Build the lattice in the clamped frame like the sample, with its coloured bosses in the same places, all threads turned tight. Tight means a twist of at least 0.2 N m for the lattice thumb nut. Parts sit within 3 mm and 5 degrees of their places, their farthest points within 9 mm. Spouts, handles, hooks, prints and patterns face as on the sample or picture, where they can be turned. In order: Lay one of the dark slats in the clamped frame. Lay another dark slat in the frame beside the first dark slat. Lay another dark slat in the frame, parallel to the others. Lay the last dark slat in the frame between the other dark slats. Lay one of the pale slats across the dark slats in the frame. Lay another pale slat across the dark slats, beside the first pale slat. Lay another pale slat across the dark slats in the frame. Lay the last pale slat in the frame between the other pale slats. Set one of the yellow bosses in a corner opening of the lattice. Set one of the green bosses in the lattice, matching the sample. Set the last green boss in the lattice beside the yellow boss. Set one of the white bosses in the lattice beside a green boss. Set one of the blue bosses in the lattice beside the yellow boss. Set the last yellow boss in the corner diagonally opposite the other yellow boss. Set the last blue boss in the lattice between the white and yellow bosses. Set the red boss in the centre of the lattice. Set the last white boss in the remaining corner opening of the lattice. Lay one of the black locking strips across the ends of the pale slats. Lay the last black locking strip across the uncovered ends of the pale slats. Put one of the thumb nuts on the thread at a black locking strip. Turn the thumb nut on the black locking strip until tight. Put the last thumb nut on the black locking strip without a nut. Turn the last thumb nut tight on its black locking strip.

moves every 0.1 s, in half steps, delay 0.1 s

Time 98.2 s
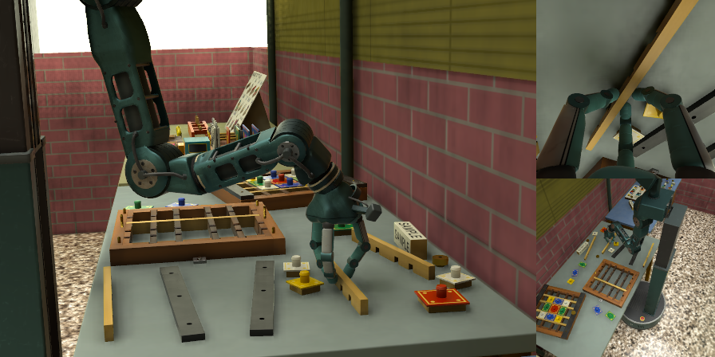C511 R528605571500600500401500483019t500480653i517510652m488507654e449561591

Rt500513494i485491492m515491490
Rt500521489i476486485m524486482
Rt500524487i476486483m525485480
Rt500526485i484491489m522487482
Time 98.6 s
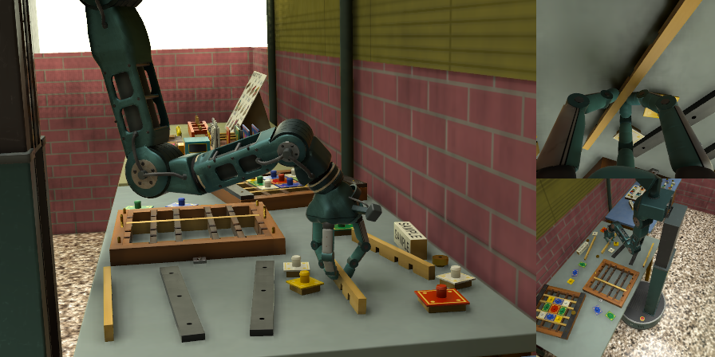C511 R528605571500600500401500483007t500480653i507504648m494503650e449561591

Rt500525487i487492491m520487484
Ri487491491m519487484
R500490500t500525486i488491491m519486484
R500478500i488491491m519486484
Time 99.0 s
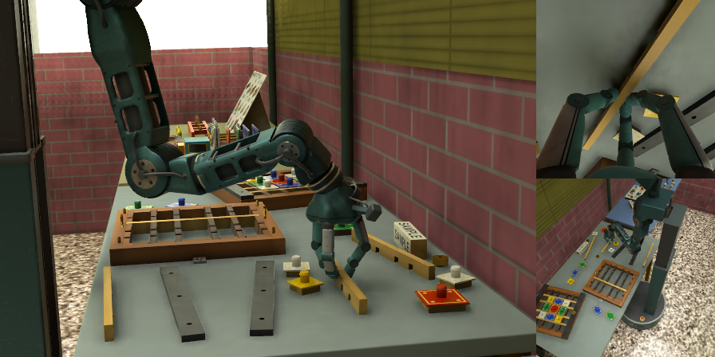C511 R528604571500600500401500483007t500480652i507504648m494503650e450561591

R498462503500498500500i488490491m518485484
R493446510500496500500i489490491m518485484
R483444525500490500500i489490491m518484484
R471454543500482500500t500526486i489489492m517484485
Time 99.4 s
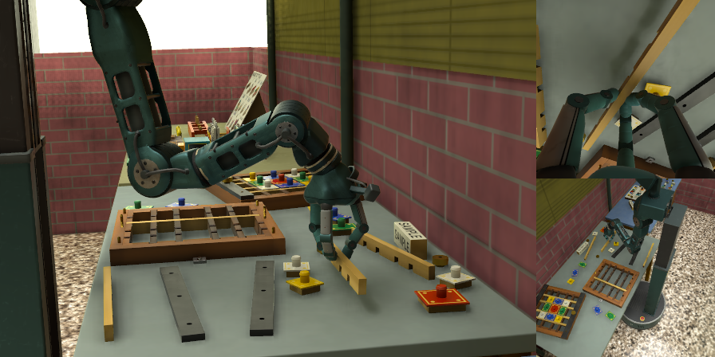C511 R526594574501600500402501479007t500480652i507504648m494503650e450561591

R459468562500474500500i490489492m517483485
R449480577500468500500i490489492m517483484
R444490585500464500500t500526485i490489492m516483484
R442494584502464501500i491489492m516483484
